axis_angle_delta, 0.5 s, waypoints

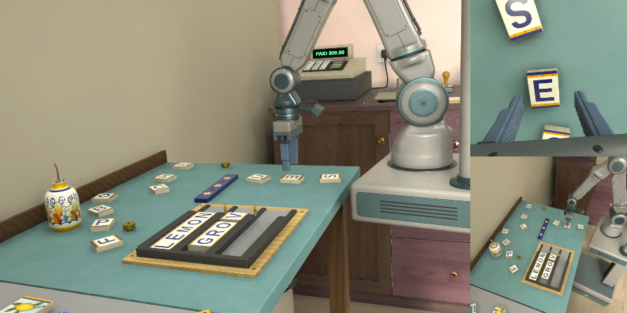R 384 80 55, 0 0 -100, -14 99 0, 60. Base. Camera -226 1309 398, 52 -82 -22, -85 -52 -8

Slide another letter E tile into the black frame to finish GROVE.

position: 0.0 -0.6 -0.8; rotation: -0.98 0.05 -0.17 0.3
base: 0.0 0.0 0.0
